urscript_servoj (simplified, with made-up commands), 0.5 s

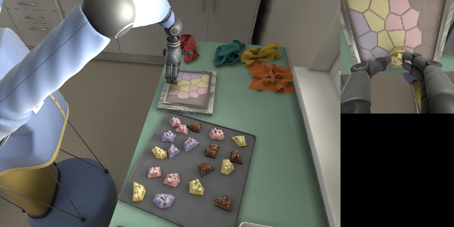R joints 127 -1 -119 94 -57 34 -63, 712 185 84, 0 0 -100, -36 -93 0, 28, tips 0 -26 177, 15 23 178, -15 25 178. Torso joints 464. Base. Camera 634 -766 835, 3 69 -73, 100 -8 -3
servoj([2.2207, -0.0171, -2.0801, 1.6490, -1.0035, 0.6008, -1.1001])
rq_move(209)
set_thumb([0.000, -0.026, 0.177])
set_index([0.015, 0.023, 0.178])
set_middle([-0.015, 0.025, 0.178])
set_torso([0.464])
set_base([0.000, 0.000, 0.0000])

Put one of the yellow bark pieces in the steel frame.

servoj([2.2184, -0.0321, -2.0941, 1.6442, -0.9862, 0.5878, -1.1634])
rq_move(233)
set_thumb([0.000, -0.017, 0.175])
set_index([0.015, 0.018, 0.177])
set_middle([-0.015, 0.019, 0.177])
